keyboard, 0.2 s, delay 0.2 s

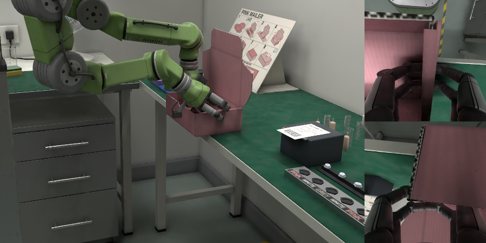R 127 472 1445, 75 62 21, -38 15 91, 6, tips 18 -12 129, 18 10 129, -18 5 128, -18 -6 127. L 28 530 1644, 1 100 1, -40 -1 92, 3, tips 18 11 128, 18 -9 128, -18 -9 128, -18 10 129. Base. Camera 1281, 1 32 95, 100 -2 0

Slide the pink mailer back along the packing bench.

R> d2 r16 w1 x6 L> d2 r10 x3
